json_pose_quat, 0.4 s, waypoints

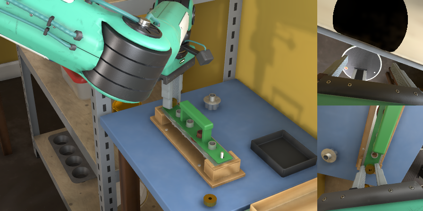R 585 -302 62, 0 0 -100, -96 -27 0, 24. L 421 -51 157, 0 0 -100, 0 -100 0, 110. Base. Camera -30 -1025 666, 52 65 -55, 78 -62 0
{"right": {"position": [0.585, -0.302, 0.062], "rotation": [0.001, -0.797, 0.604, 0.001], "gripper": 0.024}, "left": {"position": [0.421, -0.051, 0.157], "rotation": [0.001, -1.000, 0.000, 0.001], "gripper": 0.110}, "base": [0.000, 0.000, 0.000]}

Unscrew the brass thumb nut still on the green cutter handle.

{"right": {"position": [0.584, -0.303, 0.062], "rotation": [0.002, -0.980, 0.197, 0.001], "gripper": 0.014}, "left": {"rotation": [0.001, -1.000, 0.000, 0.000]}}
